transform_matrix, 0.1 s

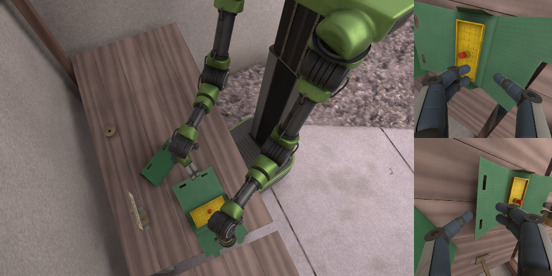R 509 87 944, -3 42 -91, -7 90 42, 41, tips 0 -27 145, 12 30 147, -12 30 147. L 547 345 931, -1 -40 -92, 1 92 -40, 41, tips 0 27 145, 12 -30 147, -12 -30 146. Base. Camera 639 476 2194, -20 -35 -91, -82 57 -3
right matrix: -0.997 -0.073 -0.028 0.509 -0.078 0.904 0.420 0.087 -0.005 0.421 -0.907 0.944; gripper: 0.041; thumb: 0.000 -0.027 0.145; index: 0.012 0.030 0.147; middle: -0.012 0.030 0.147
left matrix: -1.000 0.006 -0.006 0.547 0.008 0.918 -0.397 0.345 0.003 -0.397 -0.918 0.931; gripper: 0.041; thumb: 0.000 0.027 0.145; index: 0.012 -0.030 0.147; middle: -0.012 -0.030 0.146
base: 0.000 0.000 0.000

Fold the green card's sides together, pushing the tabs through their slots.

right matrix: -0.997 -0.074 -0.026 0.507 -0.078 0.903 0.421 0.073 -0.008 0.422 -0.907 0.925; gripper: 0.045; thumb: 0.000 -0.031 0.146; index: 0.012 0.031 0.147; middle: -0.012 0.031 0.147
left matrix: -1.000 0.006 -0.003 0.546 0.007 0.918 -0.397 0.357 0.001 -0.397 -0.918 0.916; gripper: 0.044; thumb: 0.000 0.031 0.146; index: 0.012 -0.031 0.147
